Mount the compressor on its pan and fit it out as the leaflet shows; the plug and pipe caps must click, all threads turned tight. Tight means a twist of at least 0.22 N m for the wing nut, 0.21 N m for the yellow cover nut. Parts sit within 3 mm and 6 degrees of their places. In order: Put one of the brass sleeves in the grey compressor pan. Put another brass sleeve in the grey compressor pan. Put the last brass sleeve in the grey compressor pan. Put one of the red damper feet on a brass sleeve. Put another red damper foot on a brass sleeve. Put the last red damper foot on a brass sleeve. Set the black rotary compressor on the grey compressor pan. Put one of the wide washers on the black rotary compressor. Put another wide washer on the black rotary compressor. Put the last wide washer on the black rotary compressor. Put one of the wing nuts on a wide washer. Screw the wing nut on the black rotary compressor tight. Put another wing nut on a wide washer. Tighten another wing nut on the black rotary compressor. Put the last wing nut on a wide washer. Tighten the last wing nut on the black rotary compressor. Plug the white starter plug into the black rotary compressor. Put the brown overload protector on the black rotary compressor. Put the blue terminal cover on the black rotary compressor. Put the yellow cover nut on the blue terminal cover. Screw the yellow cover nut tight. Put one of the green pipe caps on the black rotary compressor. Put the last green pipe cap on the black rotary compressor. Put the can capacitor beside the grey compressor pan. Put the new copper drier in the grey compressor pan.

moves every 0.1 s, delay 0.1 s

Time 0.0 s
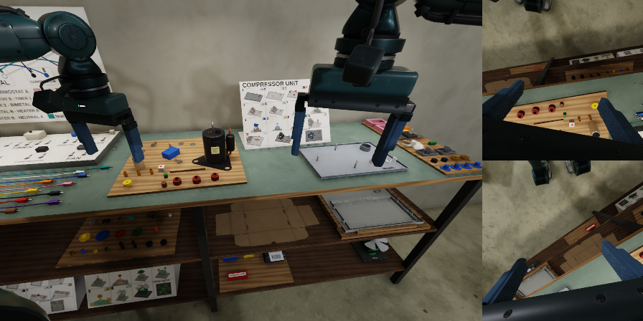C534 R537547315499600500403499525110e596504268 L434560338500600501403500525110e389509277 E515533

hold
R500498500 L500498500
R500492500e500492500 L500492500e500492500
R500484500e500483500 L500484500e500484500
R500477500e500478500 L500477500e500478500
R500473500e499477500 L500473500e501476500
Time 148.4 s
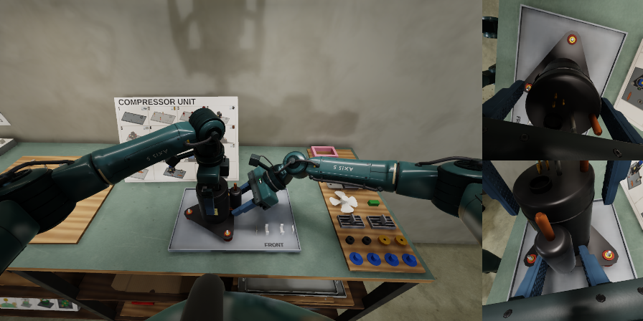C542 R494625334422561487484500599047e597567302 L480613335496600499498501600110e422565292 E492541

R519483503 L500482500
R527477502 L501475500
R530474501500503499500 L501469500
R527476500500506498500 L501465500e499475505
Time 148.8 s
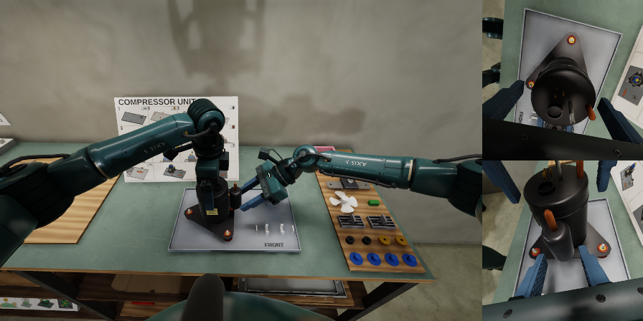C542 R503617336422562488484500599047e605562297 L480605335496600499498501600110e422560294 E492541

R521481500500510496500 L501464500e499466506
R515487501500515494500 L500467501e497461504
R513489501500518493500 L500473501e498467502
R515487500500518492500 L500479500e500475502
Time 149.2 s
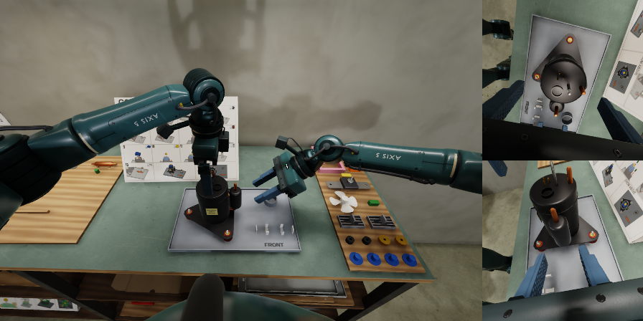C542 R511610336426567502502500600047e613553293 L481591335497600499498501600110e421546295 E492541

R518484499499518492500 L500486499
R519483498498519493500
R519482498497519493500
R518483498497519493500
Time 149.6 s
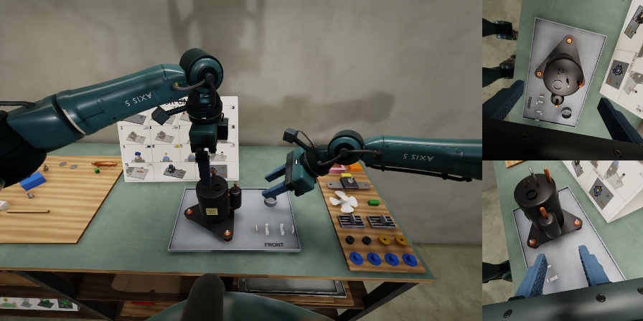C542 R519603335436574519528500596047e618545287 L481585335497600499498501600110e421543295 E492541

R518485498497518493500
R518486498496518493500
R518486498495519493500
R518486497495519493500
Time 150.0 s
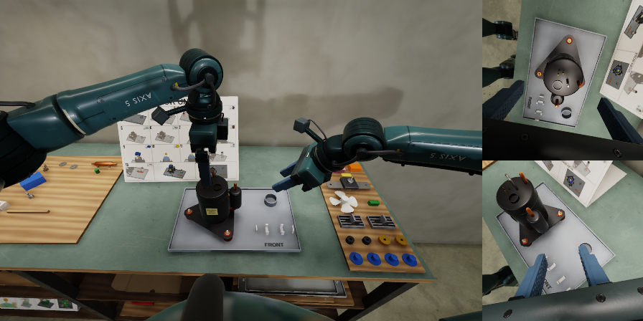C542 R527597335450581530552500585047e621541284 L481586335497600499498501600110e421543295 E492541

R518487496495518494500e501488497
R518488496495518494500
R518488496494518495500
R518488495494518495500
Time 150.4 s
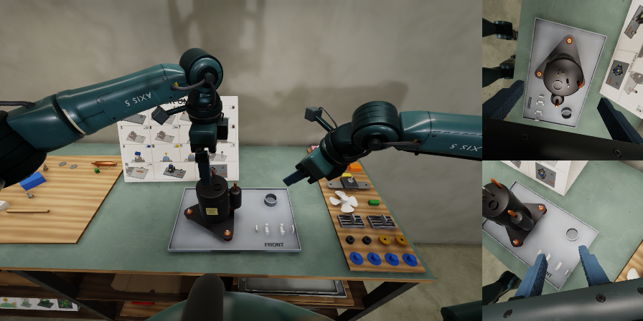C542 R534591333467587536573500568047e621537283 L481585335497600499498501600110e421542295 E492541

R520489495494518495500
R520489495494518496500
R519489495493518496500
R519490494493518497500
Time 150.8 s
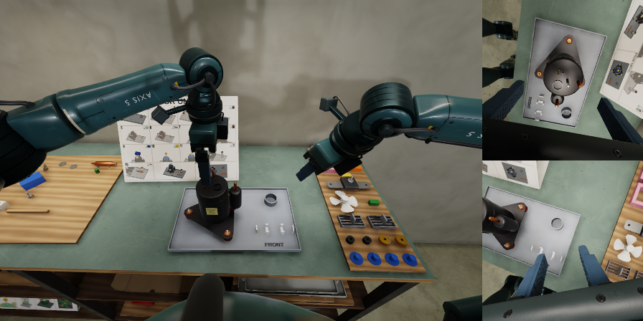C542 R543586331481592534588500547047e622534282 L481585335497600499498501600110e421542295 E492541

R519490494493518497500
R520491494492518497500
R520491493492518498500
R520492493492518499500
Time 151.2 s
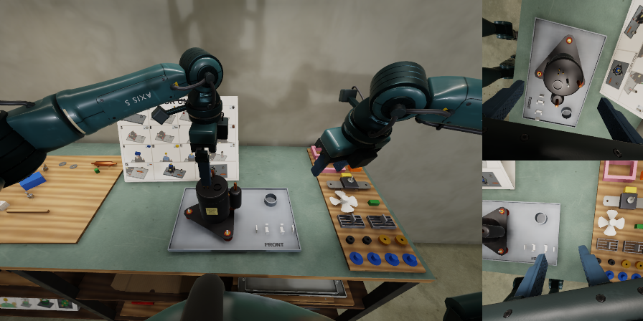C542 R550582329492596529597500525047e622533281 L481585335497600499498501600110e421542295 E492541

R520491493493518499500
R520492493492518499500
R519493492492518500500
R518493493492518501500
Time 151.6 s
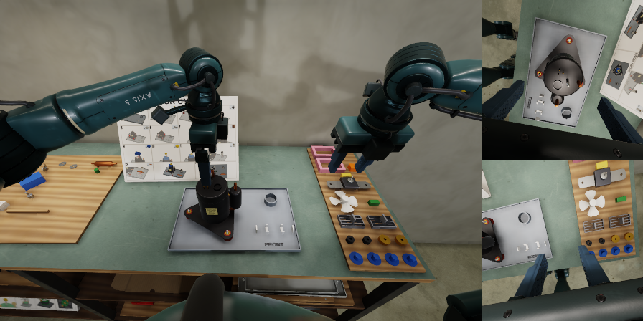C542 R559579326500599517600500495047e624533278 L481585335497600499498501600110e421542295 E492541

R517493493493518501500e504496492
R517494494493518501500e504496492
R515495494493516501500e504499493
R512496495494514502500e504504494
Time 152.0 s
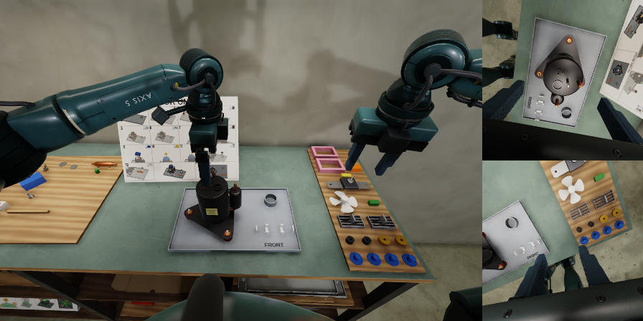C542 R566577323502600508596500472047e625532275 L481586335497600499498501600110e421543295 E492541

R510496496496510502500e503502494
R507497497497507501500e502501496
R504498498498505500500
hold
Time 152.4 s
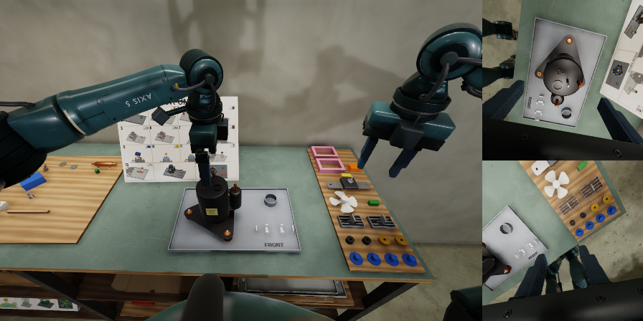C542 R570575321500600500590500456047e627533273 L481586335497600499498501600110e421543295 E492541

hold
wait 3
R499501500
hold
hold
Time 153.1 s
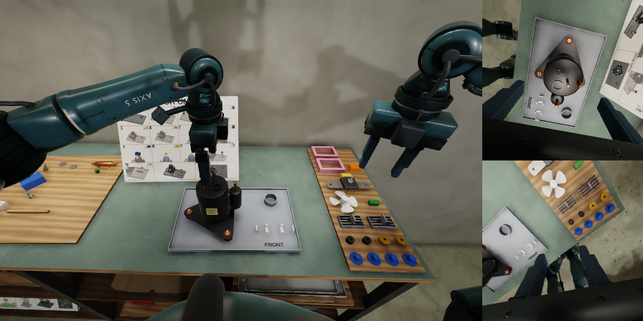C542 R570575321500600500589500455047e627533273 L481585335497600499498501600110e421543295 E492541

hold
E508500
E529500
E561500
E595500
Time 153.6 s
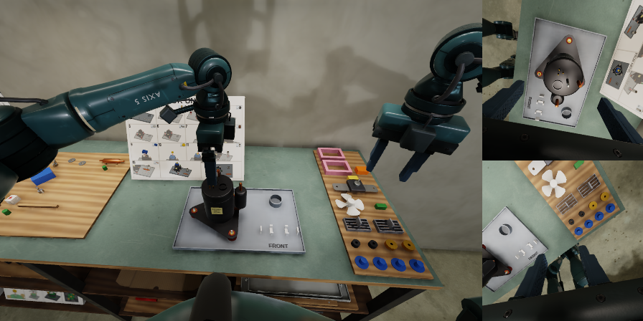C542 R579575314500600500585500447047e631533261 L491585337497600499508501600110e428543303 E497541

E623500
E638500
E638500
E624500
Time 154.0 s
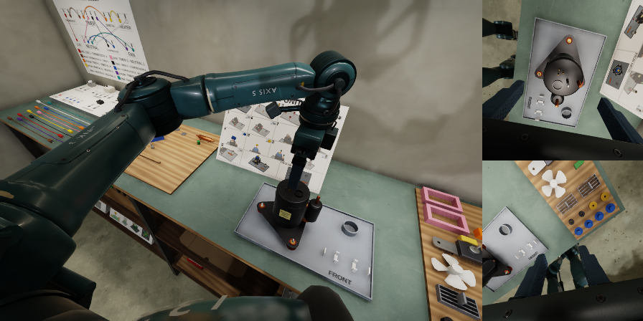C542 R611575270500600500552500414047e633533199 L543585330497600501552501586110e471543328 E524541

E597500
E561500
hold
hold
